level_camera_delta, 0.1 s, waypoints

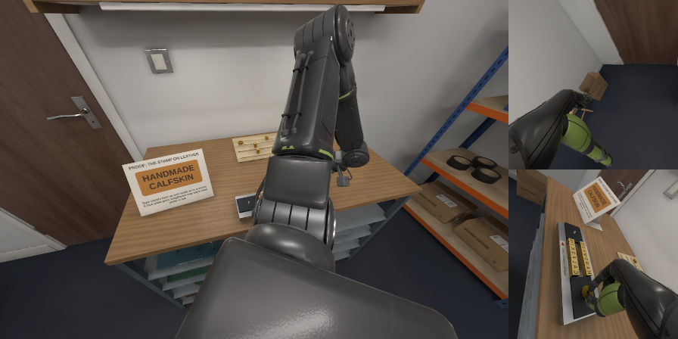R 171 478 420, -6 100 4, -93 -7 37, 0, tips 15 36 123, 17 57 124, 7 44 67, -10 42 59, -22 40 54. L -429 191 -302, 0 100 0, 94 0 -34, 96, tips 15 12 123, 21 -106 124, 4 -106 125, -13 -107 122, -28 -104 102. Base. Head -70 42. Camera 536, 0 67 74, 100 0 0

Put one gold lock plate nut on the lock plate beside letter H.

R498500500500500500501t500502499i500497499m500501498r499500499l501501498 L500500500500500500500 B501500500 E501500
